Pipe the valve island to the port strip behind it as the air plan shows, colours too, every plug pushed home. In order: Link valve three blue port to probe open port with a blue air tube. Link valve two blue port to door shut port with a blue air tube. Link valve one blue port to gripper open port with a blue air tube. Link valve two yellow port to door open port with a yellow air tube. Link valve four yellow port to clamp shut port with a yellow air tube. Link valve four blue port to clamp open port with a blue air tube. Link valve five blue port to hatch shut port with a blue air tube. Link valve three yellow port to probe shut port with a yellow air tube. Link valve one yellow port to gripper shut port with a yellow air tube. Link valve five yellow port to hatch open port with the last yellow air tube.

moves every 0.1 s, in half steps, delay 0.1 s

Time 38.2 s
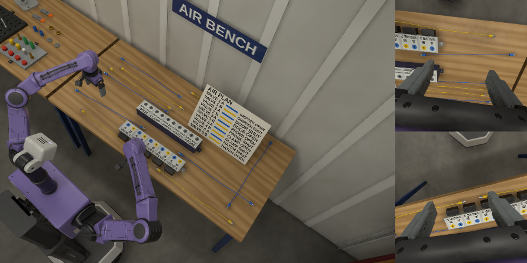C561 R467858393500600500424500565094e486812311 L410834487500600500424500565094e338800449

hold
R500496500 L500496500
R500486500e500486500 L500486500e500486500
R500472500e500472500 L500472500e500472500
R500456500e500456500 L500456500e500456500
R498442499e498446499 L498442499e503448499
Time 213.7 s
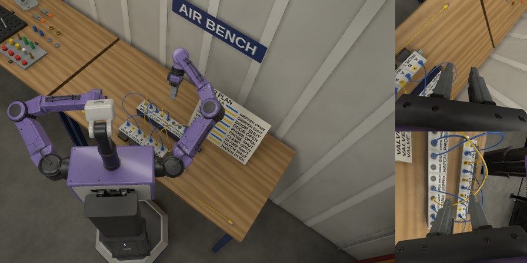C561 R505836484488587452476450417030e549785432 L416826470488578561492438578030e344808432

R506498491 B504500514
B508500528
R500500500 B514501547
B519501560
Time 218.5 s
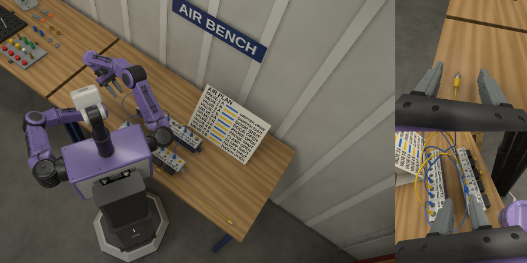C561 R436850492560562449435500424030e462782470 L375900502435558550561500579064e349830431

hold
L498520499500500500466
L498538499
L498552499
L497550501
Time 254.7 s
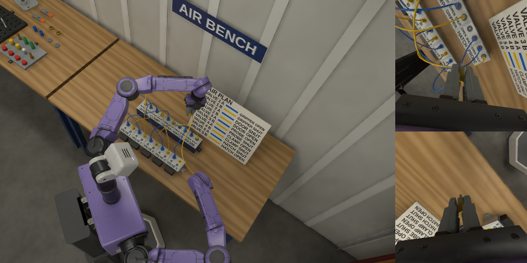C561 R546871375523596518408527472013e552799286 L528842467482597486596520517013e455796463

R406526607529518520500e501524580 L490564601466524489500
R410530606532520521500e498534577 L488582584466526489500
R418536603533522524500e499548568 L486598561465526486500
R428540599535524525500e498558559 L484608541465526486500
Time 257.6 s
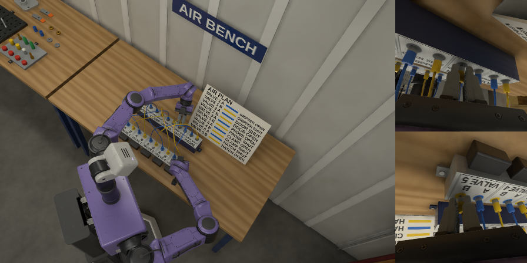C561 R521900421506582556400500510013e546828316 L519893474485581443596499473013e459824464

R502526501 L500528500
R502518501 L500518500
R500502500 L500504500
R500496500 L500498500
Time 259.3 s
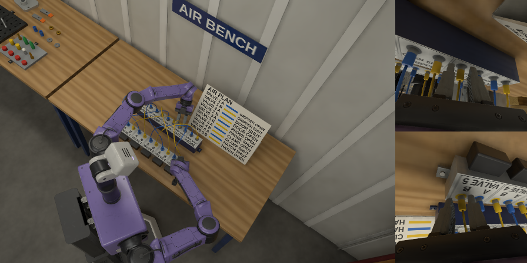C561 R521900420505583556400500510026e547828315 L519893475484581443596500473026e459824464

R484408459501498498500e519448462 L512406546507500499500e522454489
R468402455503498499500e517444464 L515396555515498495500
R445412461506494500504e511454472 L512398563524496494504
R418434467508492501500e505472487 L505408569533496492500
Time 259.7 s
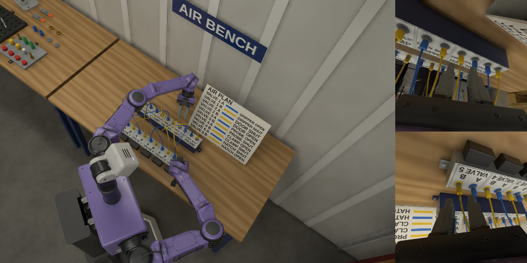C561 R518884414505582557400500509027e550818308 L522876483486584447596500474026e462816463

R399460479513488501500 L484422573537496493500
R387482492515482500500 L456438579533496494500
R386494504517478500500 L433452583524498494500
R393498515516476502500 L422466583515498495500
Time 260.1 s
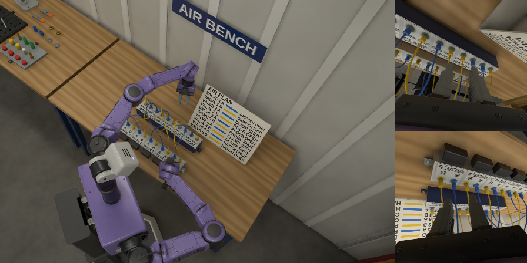C561 R504877410502579562400499503030e550817309 L520865493490592462597501476030e457809465

R406496521513478501500e484524539 L429478575
R422492523511480500500e483524538 L442486565502500501500
R437488522509484499500e484514535 L458492552497500501500
R451488519506486500500 L468494541
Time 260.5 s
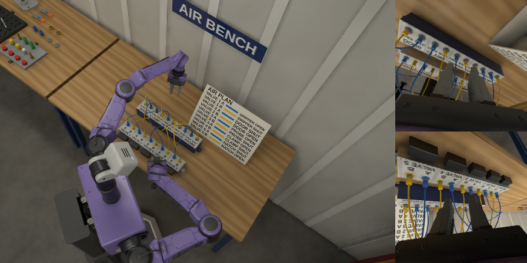C561 R488877413493573568400500491030e548820315 L508860506493594468597500477030e450807467

R464490514506490500500 L477496530
hold
hold
hold
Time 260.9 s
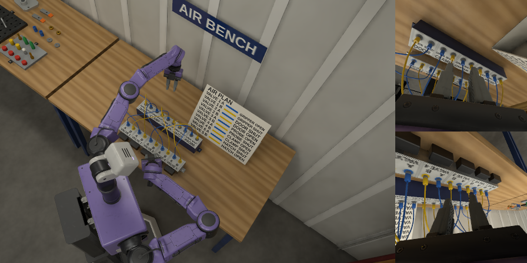C561 R481875416489571570401500484030e546821319 L503859512492594467597500477030e454807466

hold
R500500500
L500500500
hold
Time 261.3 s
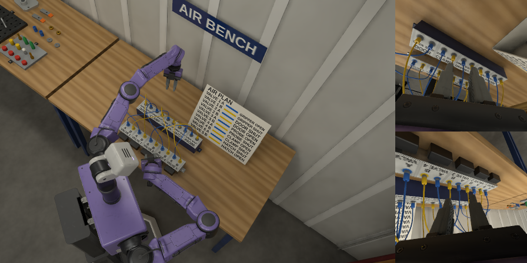C561 R481875416489571570401500484030e546822319 L503859512492594467597500477030e454807466

L500500500
hold
hold
hold
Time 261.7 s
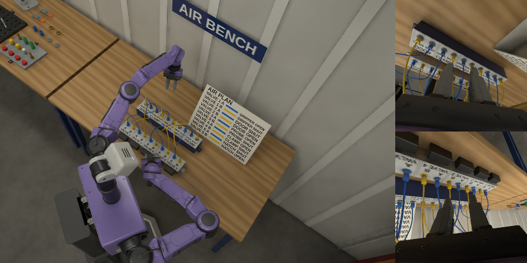C561 R481875416489571570401500484030e546822319 L503859512492594467597500477030e454807466

hold
hold
hold
hold
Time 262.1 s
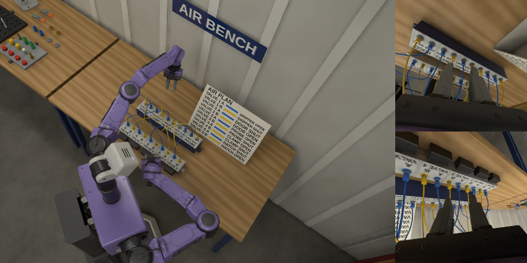C561 R481875416489571570401500484030e546822319 L503859512492594467597500477030e454807466

done
